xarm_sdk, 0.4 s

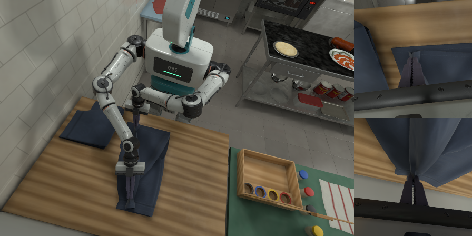R 707 8 884, 68 24 -69, -33 94 0, 4. L 333 -133 888, 21 -3 -98, -16 98 -6, 2. Base. Camera 808 140 1805, -56 -5 -83, -29 94 15
right.set_servo_cartesian([707.3, 8.2, 884.4, 179.8, 46.2, -160.9])
right.set_gripper_position(26)
left.set_servo_cartesian([333.3, -132.6, 888.4, -176.3, 11.7, -170.0])
left.set_gripper_position(15)
base.move(0.0, 0.0, 0.0)

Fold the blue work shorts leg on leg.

right.set_servo_cartesian([708.4, 8.2, 875.3, 179.8, 46.3, -160.8])
right.set_gripper_position(10)
left.set_servo_cartesian([333.3, -132.9, 872.7, -176.0, 12.2, -170.0])
left.set_gripper_position(0)
